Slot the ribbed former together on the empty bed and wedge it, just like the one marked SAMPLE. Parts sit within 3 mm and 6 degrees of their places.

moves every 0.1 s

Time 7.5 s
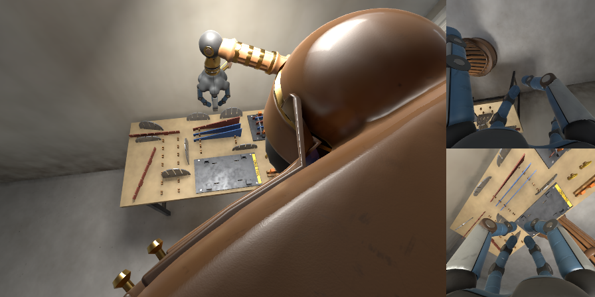C562 R491663400500600500512500401029t500475679i524500679m500524679r476500679e591608373 L324668190500600500424500435013t500517679i639500664m500484678r361500664e389582109 E454562

L502499500i509500492r491500492
Li509500492r491500492
Li505500496r495500496
hold
Li501500499
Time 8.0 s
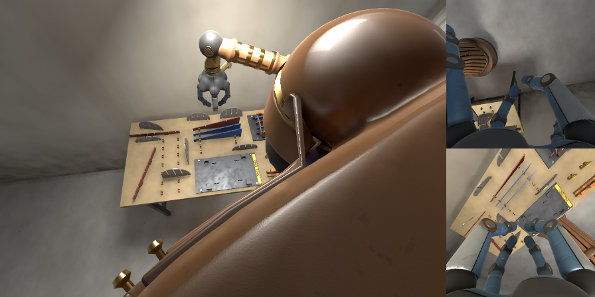C562 R491663400500600500512500401029t500475679i524500679m500524679r476500679e591608373 L325668190500600500424500435014t500517679i646500658m500483679r354500658e389582109 E454562

R502499499 L502499501
hold
L502499500
hold
hold
hold
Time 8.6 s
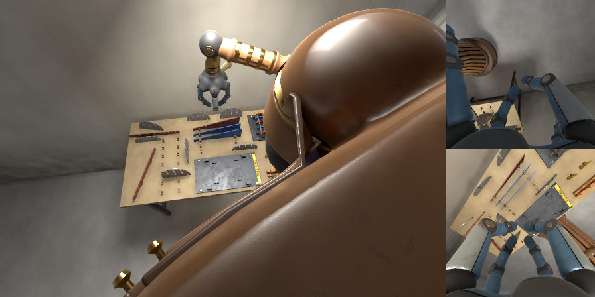C562 R492662400500600500512500401029t500475679i524500679m500524679r476500679e591608373 L325668190500600500424500435014t500517679i646500658m500483679r354500657e389582109 E454562

B500499495
B500497485
B500495474
B500494465
B500492456
